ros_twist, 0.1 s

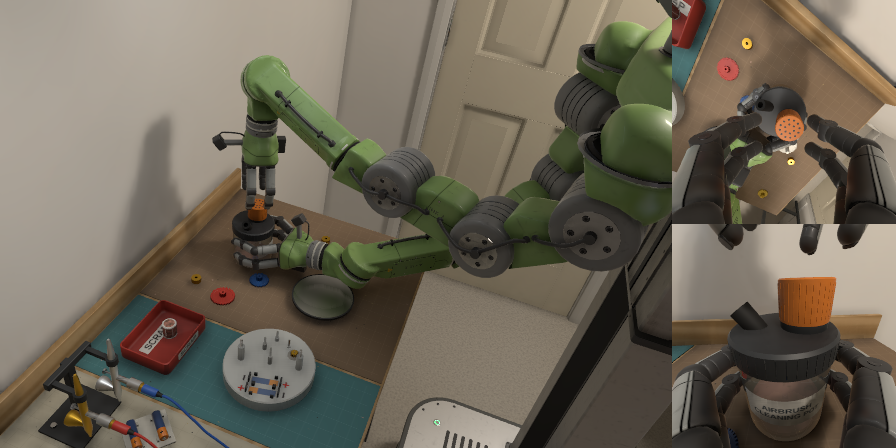R 678 44 51, 99 -4 -12, -4 -100 0, 73, tips 18 -44 147, 18 45 146, -18 46 146, -18 -45 146. L 669 37 167, 3 0 -100, 55 -84 2, 50, tips 18 33 146, 18 -33 147, -18 -33 147, -18 33 147. Base. Camera 265 901 828, 20 -77 -60, -93 -34 12

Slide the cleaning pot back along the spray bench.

right_twist: {linear: {x: 0.035, y: 0.010, z: 0.022}, angular: {x: 0.00, y: 0.00, z: 0.00}}
right_gripper: {position: 0.058}
right_thumb: {thumb_x: 0.000, thumb_y: 0.000, thumb_z: 0.000}
right_index: {index_x: 0.000, index_y: 0.000, index_z: 0.000}
right_middle: {middle_x: 0.000, middle_y: 0.000, middle_z: 0.000}
right_ring: {ring_x: 0.000, ring_y: 0.000, ring_z: 0.000}
left_twist: {linear: {x: -0.020, y: 0.175, z: 0.012}, angular: {x: 0.01, y: -0.50, z: -0.27}}
left_gripper: {position: 0.050}
left_thumb: {thumb_x: 0.000, thumb_y: 0.000, thumb_z: 0.000}
left_index: {index_x: 0.000, index_y: 0.000, index_z: 0.000}
left_middle: {middle_x: 0.000, middle_y: 0.000, middle_z: 0.000}
left_ring: {ring_x: 0.000, ring_y: 0.000, ring_z: 0.000}
cmd_vel: {linear: {x: 0.000, y: 0.000}, angular: {z: 0.00}}
